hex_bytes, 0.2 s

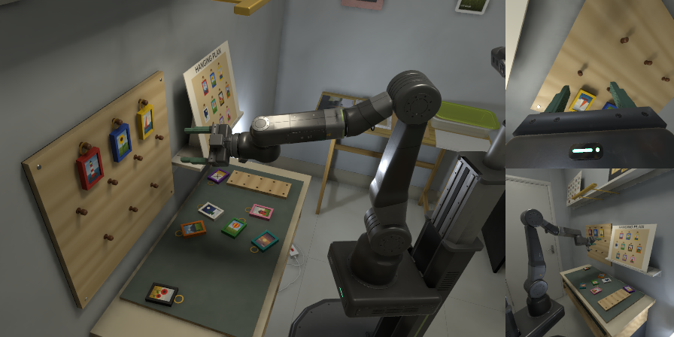R -151 562 866, -97 16 17, -4 61 -79, 77. Base. Camera 953, 3 59 81, 100 -6 0

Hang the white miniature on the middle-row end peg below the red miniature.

90A8497E775484D6634D8800800800
